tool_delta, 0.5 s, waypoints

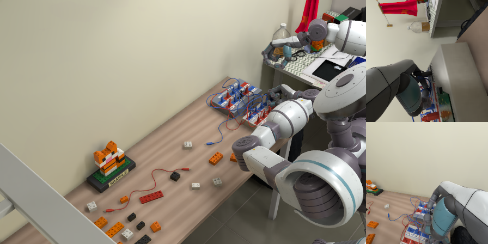R 383 1287 1743, -38 82 -43, -75 0 66, 7, tips 25 39 133, 26 77 135, 9 54 93. L 382 1503 1760, -87 48 10, -6 10 -99, 0, tips 23 -46 133, 27 -70 137, 9 -56 78. Camera 1560, -1 68 73, 100 1 0

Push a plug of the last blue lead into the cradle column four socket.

R498501500500500500501t500499500i500500500m500500500 L517504503502498504501t503486493i504517490m500500500
